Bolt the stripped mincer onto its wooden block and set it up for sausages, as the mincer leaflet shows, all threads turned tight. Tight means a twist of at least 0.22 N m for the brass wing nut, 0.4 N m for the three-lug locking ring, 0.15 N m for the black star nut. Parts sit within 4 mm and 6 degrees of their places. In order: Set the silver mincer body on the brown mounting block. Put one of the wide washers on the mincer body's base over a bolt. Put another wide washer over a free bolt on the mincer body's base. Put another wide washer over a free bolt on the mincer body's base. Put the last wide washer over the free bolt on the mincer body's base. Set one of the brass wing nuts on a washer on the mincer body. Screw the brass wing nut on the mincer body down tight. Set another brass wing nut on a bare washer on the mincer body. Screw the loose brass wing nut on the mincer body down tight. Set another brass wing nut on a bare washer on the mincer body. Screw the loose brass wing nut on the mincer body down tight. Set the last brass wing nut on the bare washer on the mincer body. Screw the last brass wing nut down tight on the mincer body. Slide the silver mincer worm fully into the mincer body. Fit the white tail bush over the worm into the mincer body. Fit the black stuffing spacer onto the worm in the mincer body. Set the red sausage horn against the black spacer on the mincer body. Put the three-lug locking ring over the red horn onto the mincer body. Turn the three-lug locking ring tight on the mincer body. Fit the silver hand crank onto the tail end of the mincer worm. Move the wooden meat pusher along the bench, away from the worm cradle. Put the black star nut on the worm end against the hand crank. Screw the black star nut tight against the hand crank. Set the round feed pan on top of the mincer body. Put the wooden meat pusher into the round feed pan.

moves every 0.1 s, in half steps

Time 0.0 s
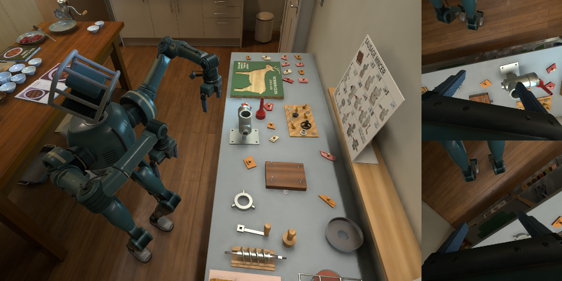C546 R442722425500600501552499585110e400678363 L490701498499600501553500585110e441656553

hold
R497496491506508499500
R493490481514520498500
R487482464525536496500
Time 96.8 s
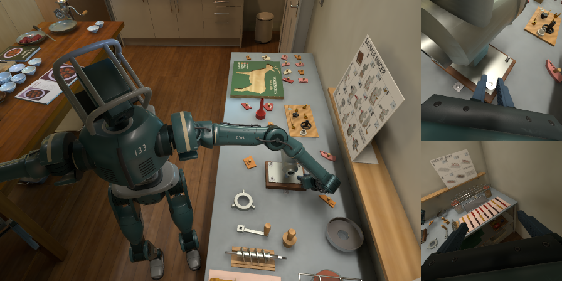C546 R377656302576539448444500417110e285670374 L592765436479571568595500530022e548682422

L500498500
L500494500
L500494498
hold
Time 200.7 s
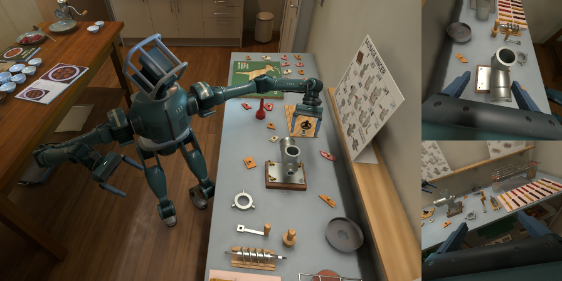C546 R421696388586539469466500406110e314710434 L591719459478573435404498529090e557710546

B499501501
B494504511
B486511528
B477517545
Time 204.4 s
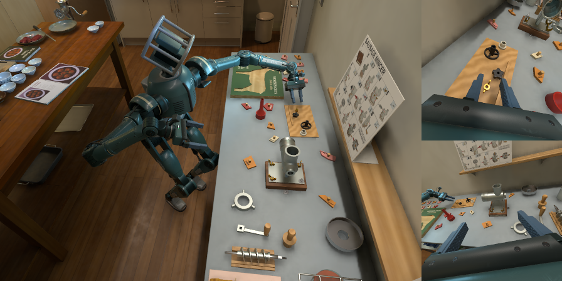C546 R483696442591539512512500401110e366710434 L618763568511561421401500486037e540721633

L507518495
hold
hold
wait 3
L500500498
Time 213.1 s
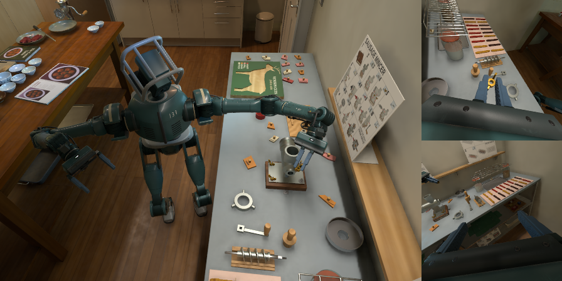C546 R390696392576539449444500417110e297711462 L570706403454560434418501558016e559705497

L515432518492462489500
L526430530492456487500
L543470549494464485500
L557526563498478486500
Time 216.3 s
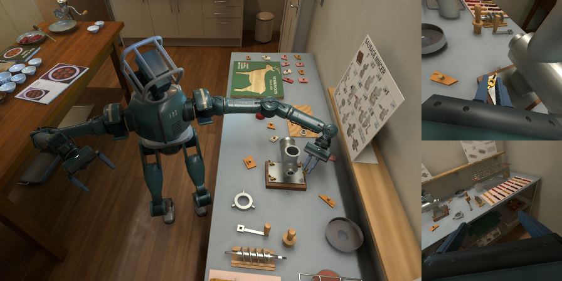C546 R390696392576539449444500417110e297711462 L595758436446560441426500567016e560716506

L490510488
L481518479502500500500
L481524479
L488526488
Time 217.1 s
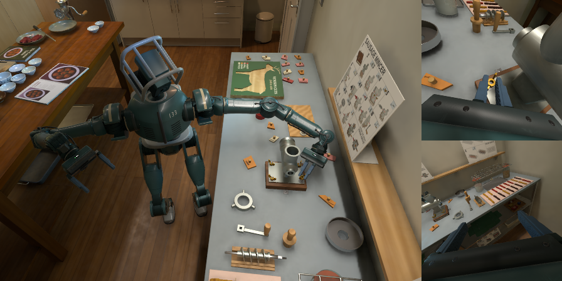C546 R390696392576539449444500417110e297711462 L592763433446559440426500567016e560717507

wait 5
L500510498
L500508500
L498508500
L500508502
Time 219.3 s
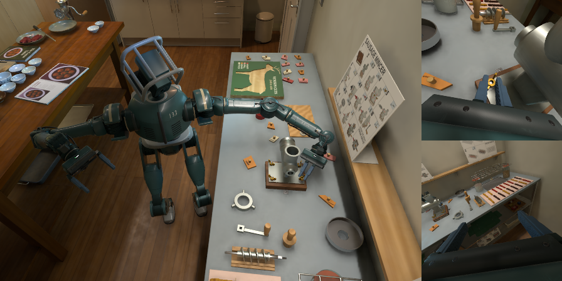C546 R390696392576539449444500417110e297711462 L591764432446560441426500567016e560717507

L502506502502500498500
L502508502
L502506502502500498500
L502506500
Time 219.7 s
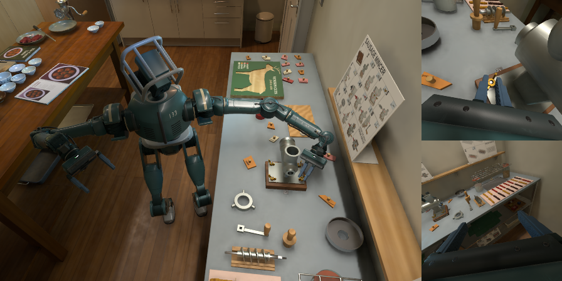C546 R390696392576539449444500417110e297711462 L591765432447561442426500567016e560717506

L502506500502500498500
L502506502
L502504502
L502504500502500498500
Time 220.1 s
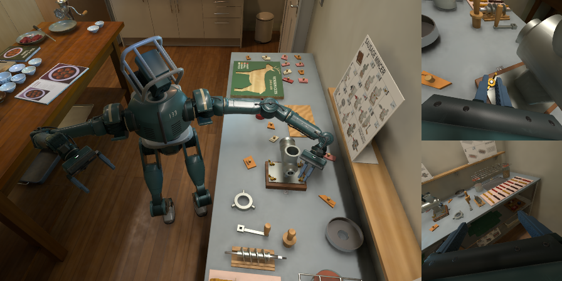C546 R390696392576539449444500417110e297711462 L591767432447562442426500567016e560717506

L500506500
hold
L502508502
L502510502502500500500
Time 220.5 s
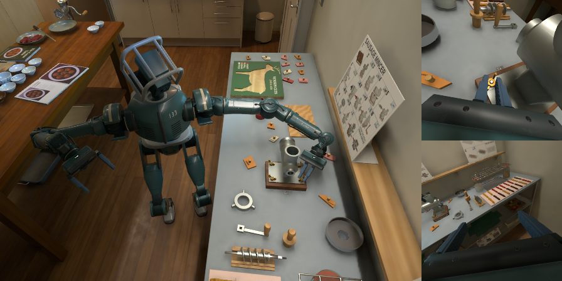C546 R390696392576539449444500417110e297711462 L591767432447562442426500567016e560717506

L500510500504500499500
L500508500
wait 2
L500502500500500500500
hold
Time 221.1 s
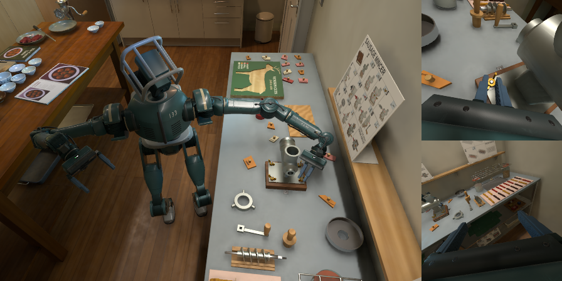C546 R390696392576539449444500417110e297711462 L591767432447563443426499567016e560717506

hold
hold
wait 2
L500502498498500502500
L500504498495500503500
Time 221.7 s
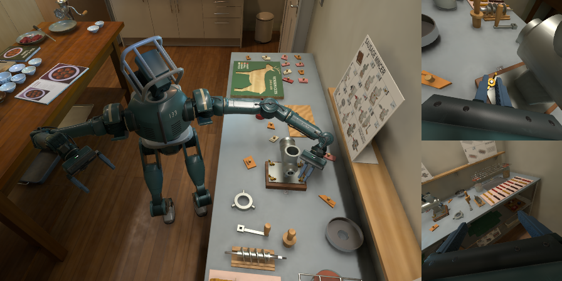C546 R390696392576539449444500417110e297711462 L591767432447562442426499567016e560717506

hold
hold
L500504498498500500500
hold
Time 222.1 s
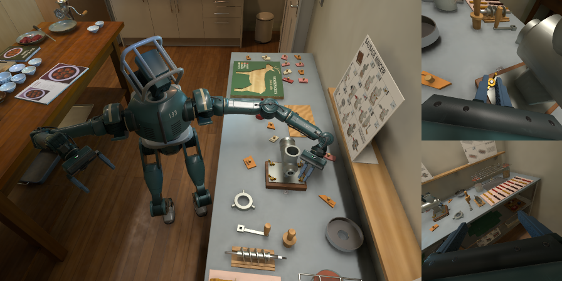C546 R390696392576539449444500417110e297711462 L591767432446560441426500567016e560718505

hold
L500502500500500500500
hold
hold
hold
L500500500
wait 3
L500500500500500500518
hold
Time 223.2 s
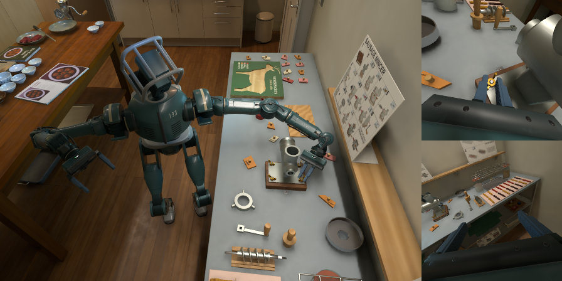C546 R390696392576539449444500417110e297711462 L591767432446560441426499567022e560718506

hold
hold
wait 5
L500500498
hold
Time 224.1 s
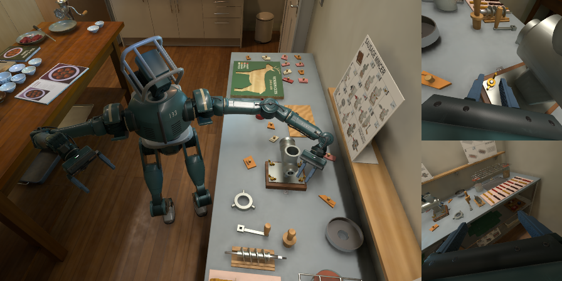C546 R390696392576539449444500417110e297711462 L592767432446560441426500567034e560718506

hold
hold
L507484507500498498540
L516468515503492496540
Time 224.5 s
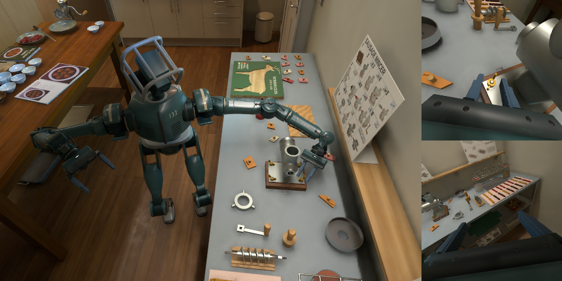C546 R390696392576539449444500417110e297711462 L593764433447561441425500566041e560717506

L526470514509474495540
L531482509513458492540
L531490507516454490536
L527494506513458492500
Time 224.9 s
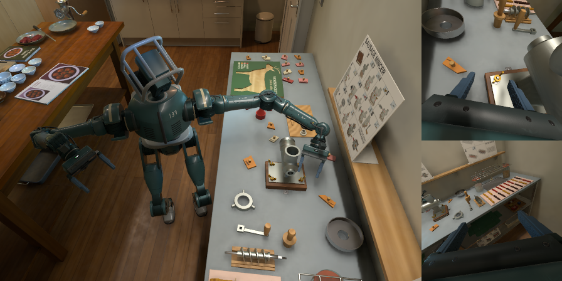C546 R390696392576539449444500417110e297711462 L599761435469569435409500543077e560715519

L520498503511468494500
L514498502507478495500
L508500501504488499500
hold
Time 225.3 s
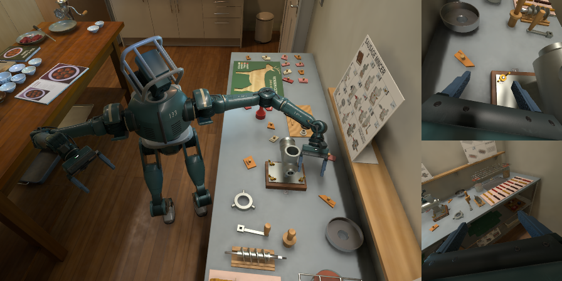C546 R390696392576539449444500417110e297711462 L601760435480573435404500529091e559715524

L500500500500500500500
hold
L500500500
L500502500
L498514500
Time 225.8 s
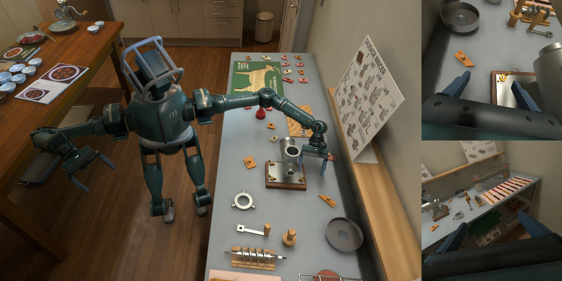C546 R390696392576539449444500417110e297711462 L601760435480573434404500529091e559715524

L498524500
L501526496
L505520493
L519512497
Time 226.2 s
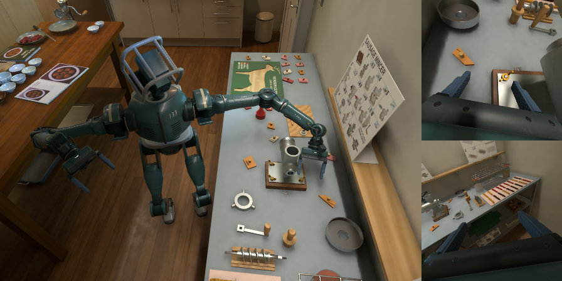C546 R390696392576539449444500417110e297711462 L601765434480573435404500530091e559715523

L534506501
L540502492
L535500479
L515500466
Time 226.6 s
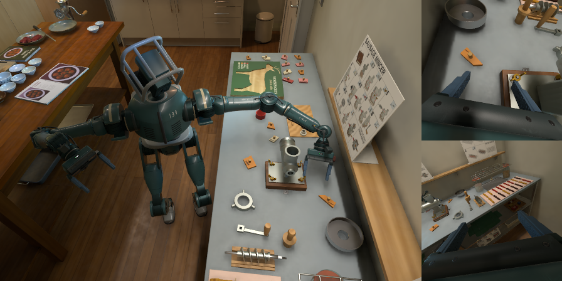C546 R390696392576539449444500417110e297711462 L609766433480573435405500530091e560715513

L499500455
L487500450
L483500453
L472500468
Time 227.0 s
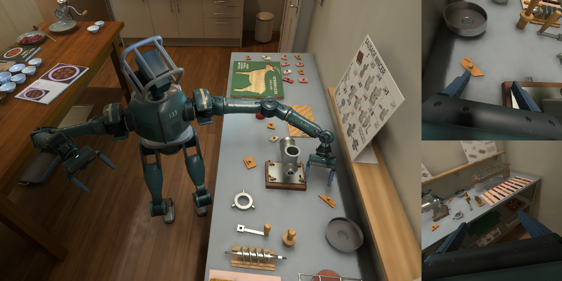C546 R390696392576539449444500417110e297711462 L607766423480573435405500530091e560716506

L464500487
L459498506
L459498518
L473500530
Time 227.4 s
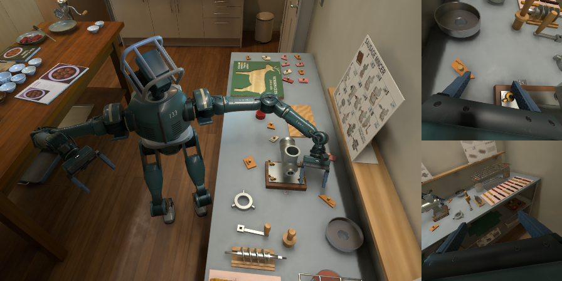C546 R390696392576539449444500417110e297711462 L601766424481573434404501529089e560715515

L486500538
L503502549
L513504550
L527504536
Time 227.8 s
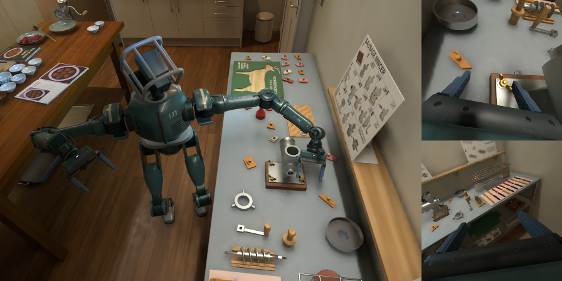C546 R390696392576539449444500417110e297711462 L600766432480573434404501529091e559715523

L538500518
L545500499
L543500484
L525502469
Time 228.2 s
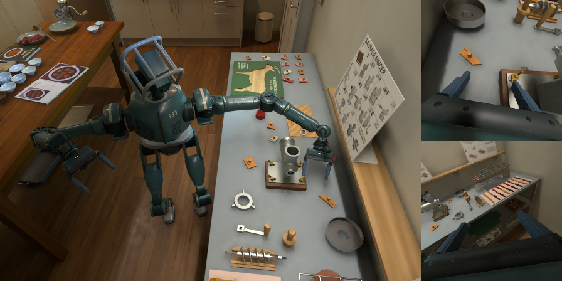C546 R390696392576539449444500417110e297711462 L608766433480573435405500530091e560716515

L504502458
L491500450e501496466
L485500451e500492474
L476498460
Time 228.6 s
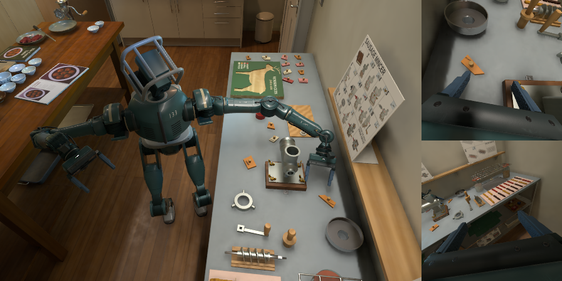C546 R390696392576539449444500417110e297711462 L608766424480573435405500530091e560715506

L465500479
L460500498
L458500512
L470500528
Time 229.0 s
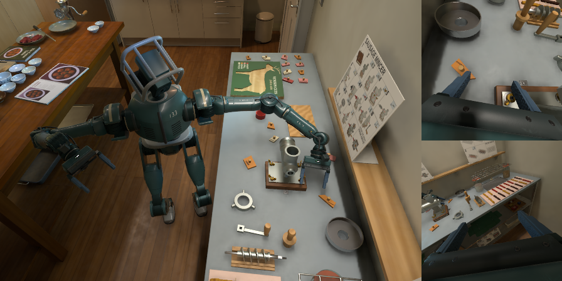C546 R390696392576539449444500417110e297711462 L601766423481573434404501529089e560715514

L482500538
L495502546
L507504550
L524504540
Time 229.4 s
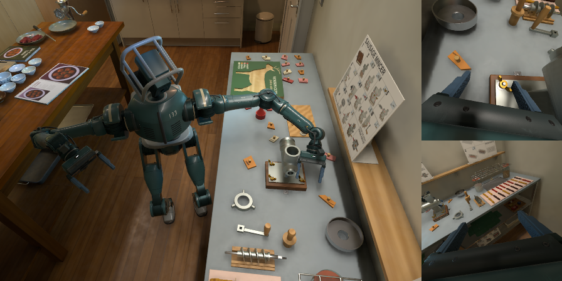C546 R390696392576539449444500417110e297711462 L599766432480573434404501529091e559715522

L535500523
L544500506
L544502492
L530502474
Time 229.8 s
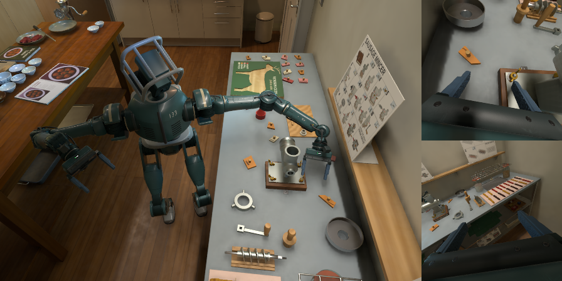C546 R390696392576539449444500417110e297711462 L607766434480573435405500530091e560715516

L513502464
L502500470
hold
hold
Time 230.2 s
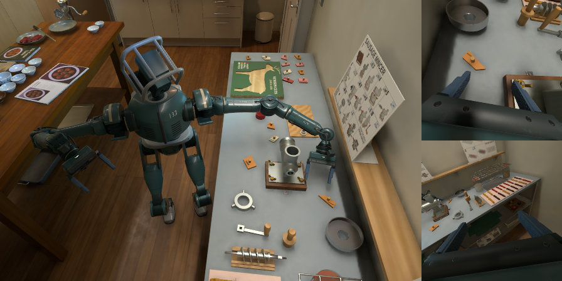C546 R390696392576539449444500417110e297711462 L609767429480573435405500530091e560715509

hold
L493500479
L487500462
L478500456
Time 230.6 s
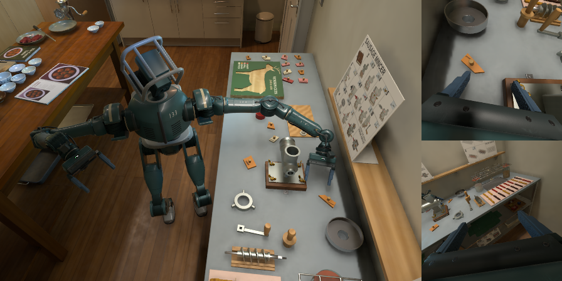C546 R390696392576539449444500417110e297711462 L608766426480573435405500530091e560715507

L470500467
L461500488
L458500508
L464500525
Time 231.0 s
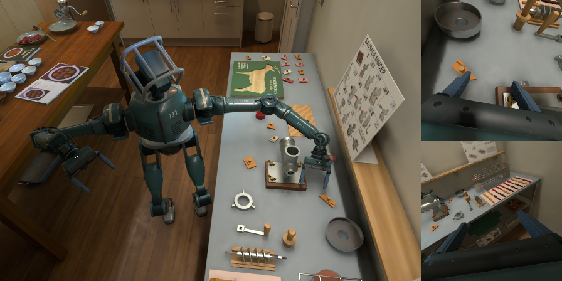C546 R390696392576539449444500417110e297711462 L601767423481573435404501529090e560715512

L477500535
L488500541
L505502549
L522504546
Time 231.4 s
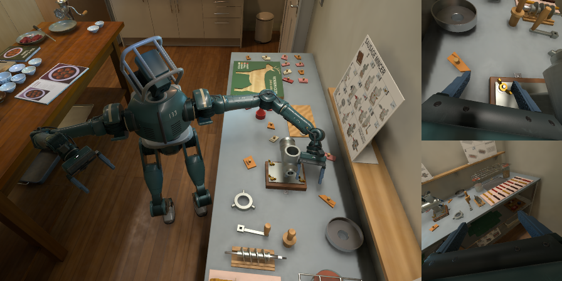C546 R390696392576539449444500417110e297711462 L599766430480573434404501529091e560715521

L531502535
L540500516
L543500496
L536502475
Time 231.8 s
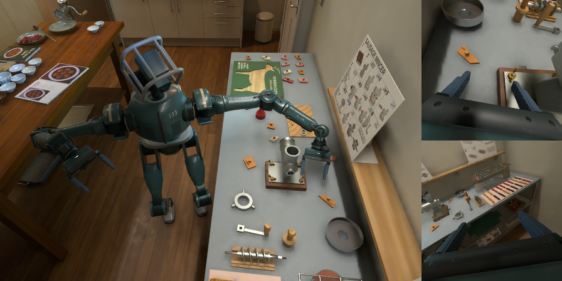C546 R390696392576539449444500417110e297711462 L606767434480573435405500530091e560715517

L522502463
L504500456
L489500454
L480500455e501492482
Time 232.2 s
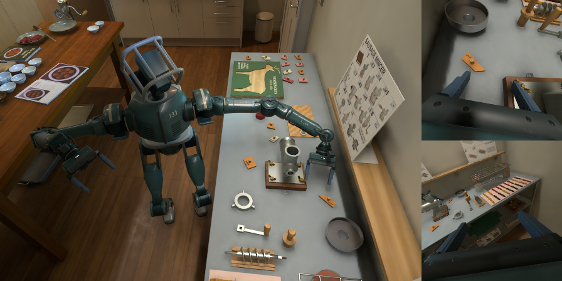C546 R390696392576539449444500417110e297711462 L609767427480573435405500530091e560716508

L474500460
L466500481
L459502502
L461500520
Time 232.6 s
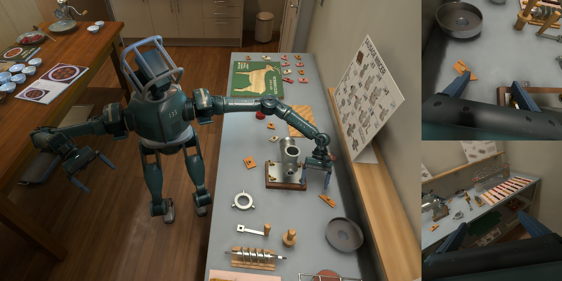C546 R390696392576539449444500417110e297710462 L602767422481573434404501529090e560714511

L467500531
L482500538
L501502545
L517504547
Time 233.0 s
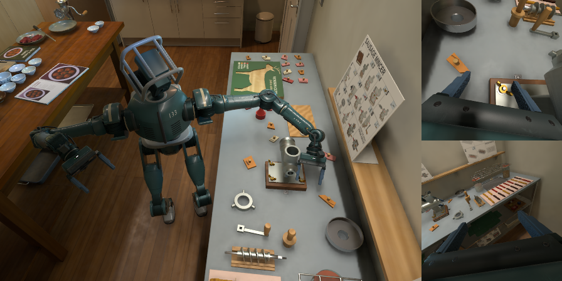C546 R390696392576539449444500417110e297710462 L599767429480573434404501529091e560715520

L526504542
L535500521
L540500502
L531500493
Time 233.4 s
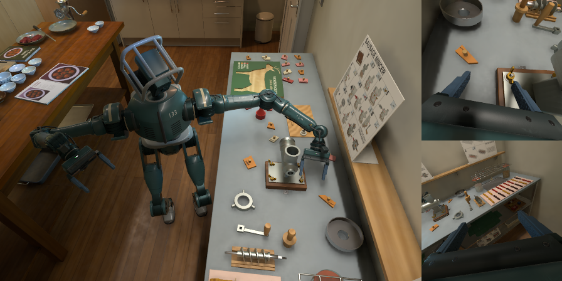C546 R390696392576539449444500417110e297710462 L605767434480573435405500530091e560715519

L524500491
L516500490
L514500486
L507500481
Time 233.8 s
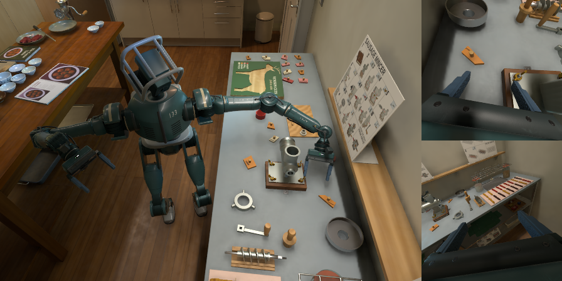C546 R390696392576539449444500417110e297710462 L609767433480573435405500530091e560715513

L503498480
L501498482
hold
hold
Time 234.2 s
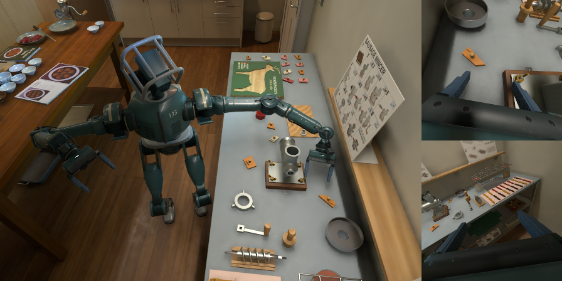C546 R390696392576539449444500417110e297710462 L610767432479574436405500531091e560715511

hold
hold
L498498484
L497498479
hold
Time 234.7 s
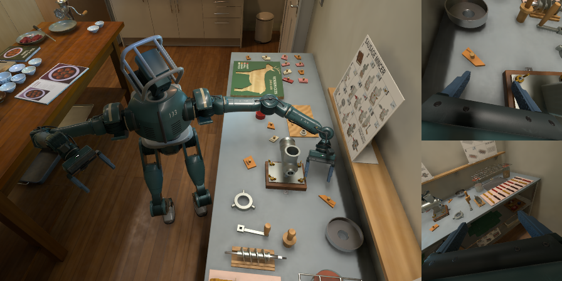C546 R390696392576539449444500417110e297710462 L610767432479574436405500531091e560715510

hold
hold
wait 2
L497498477
L496498475
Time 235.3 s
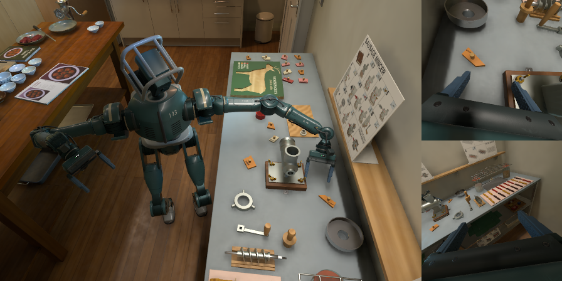C546 R390696392576539449444500417110e297710462 L610767432479574436405500531091e560715510

hold
L495498477
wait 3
L499494490
L502486498
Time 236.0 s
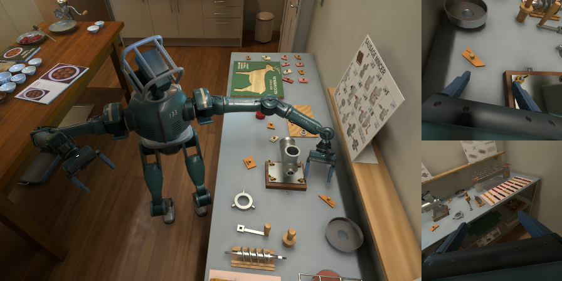C546 R390696392576539449444500417110e297710462 L610767432479574436405500532091e560715509

L501460494496492499500
L497434479499490496500
L489434450506484489500
L484444419509480481500
